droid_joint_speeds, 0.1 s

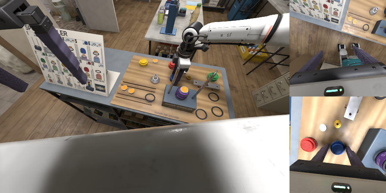R joints 97 39 -114 88 -83 71 -33, 511 -231 27, 0 0 -100, -98 18 0, 74. L joints 150 49 -114 123 -46 92 -110, 301 197 307, 0 0 -100, 7 -100 0, 128. Torso joints 375. Base. Head -6 60. Camera 136 -7 487, 49 -5 -87, -10 -99 0

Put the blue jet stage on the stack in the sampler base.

[0.00, 0.00, 0.00, 0.00, 0.00, 0.00, 0.00, 0.60, 0.00, 0.00, 0.00, 0.00, 0.00, 0.00, 0.00, 0.00, 0.000, 0.000, 0.000, 0.00, 0.00, 0.00]
